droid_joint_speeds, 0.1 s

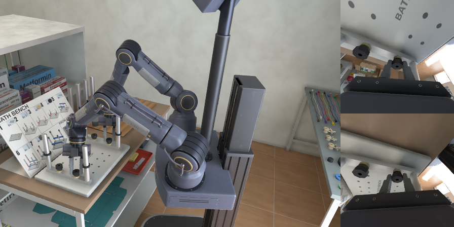R joints -14 53 -47 106 56 49 24, 427 -233 789, -1 40 -92, -100 -4 0, 31. L joints -26 73 -1 69 -41 67 -35, 522 31 787, -1 40 -91, -100 -4 0, 29. Torso joints 504. Base. Camera 188 979 1618, -5 -88 -47, -100 1 8

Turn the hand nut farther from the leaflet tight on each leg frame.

[0.02, -0.02, 0.01, 0.03, 0.03, -0.04, 0.00, 0.77, -0.04, 0.01, -0.03, 0.02, -0.07, -0.03, 0.01, 0.77, 0.001, 0.000, 0.000, 0.00]
